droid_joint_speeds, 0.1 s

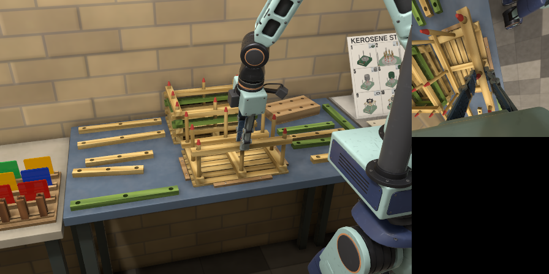R joints -66 25 -11 128 -14 21 159, 292 312 136, 20 0 -98, -98 -1 -20, 24. Torso joints 399. Base. Camera -641 627 726, 84 -19 -51, -22 -97 -1

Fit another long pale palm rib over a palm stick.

[-0.29, 0.42, -0.31, 0.00, 0.55, -0.40, -0.42, 1.00, 0.002, 0.000, 0.000, 0.00]
